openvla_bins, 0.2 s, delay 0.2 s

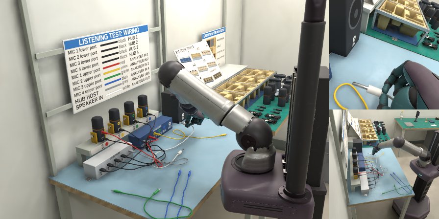R 129 89 1696, -19 83 52, 65 -29 70, 0, tips 17 37 106, 19 52 108, 7 45 62, -10 43 56, -22 42 51. Base. Camera 729, -4 -93 -35

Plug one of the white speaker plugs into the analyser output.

116 126 136 120 132 120 0 128 128 128 128 128 128 128 128 128 128 128 128 128 128 128 128 128 128
